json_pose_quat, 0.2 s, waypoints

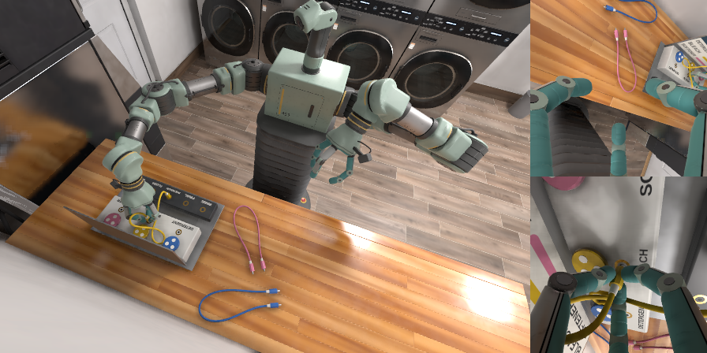R 661 -345 89, 27 12 -96, -80 57 -16, 9, tips 0 -13 145, 10 6 145, -11 7 145. L 421 138 314, 51 -25 -82, 70 -43 57, 66, tips 0 41 143, 35 -20 143, -35 -20 143. Base. Camera 832 73 866, -52 -12 -85, -34 94 8
{"right": {"position": [0.661, -0.345, 0.089], "rotation": [0.148, -0.462, 0.874, -0.011], "gripper": 0.009, "thumb": [0.000, -0.013, 0.145], "index": [0.010, 0.006, 0.145], "middle": [-0.011, 0.007, 0.145]}, "left": {"position": [0.421, 0.138, 0.314], "rotation": [0.248, 0.828, 0.475, 0.169], "gripper": 0.066, "thumb": [0.000, 0.041, 0.143], "index": [0.035, -0.020, 0.143], "middle": [-0.035, -0.020, 0.143]}, "base": [0.000, 0.000, 0.000]}

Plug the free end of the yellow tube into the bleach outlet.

{"right": {"position": [0.661, -0.345, 0.084], "rotation": [0.146, -0.462, 0.875, -0.010], "gripper": 0.007, "thumb": [0.000, 0.006, 0.134], "index": [-0.013, -0.007, 0.128], "middle": [0.012, -0.008, 0.128]}, "left": {"position": [0.422, 0.138, 0.313], "rotation": [0.247, 0.828, 0.475, 0.168], "thumb": [0.000, 0.041, 0.144], "index": [0.035, -0.021, 0.144], "middle": [-0.036, -0.020, 0.143]}}
